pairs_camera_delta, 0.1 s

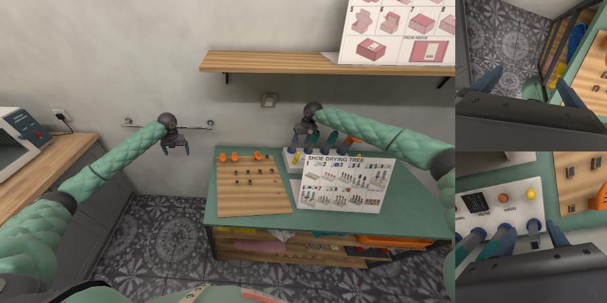R 434 -60 946, 0 71 70, -100 0 0, 61. L -285 8 891, 0 72 70, 100 0 0, 110. Base. Camera 1635, 0 -71 -70

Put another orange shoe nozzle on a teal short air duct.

R: position x=-54 y=+10 z=+12 rotation rx=-0.1 ry=-0.7 rz=-0.7 | L: position x=+0 y=+0 z=+0 rotation rx=+0.0 ry=+0.0 rz=+0.0
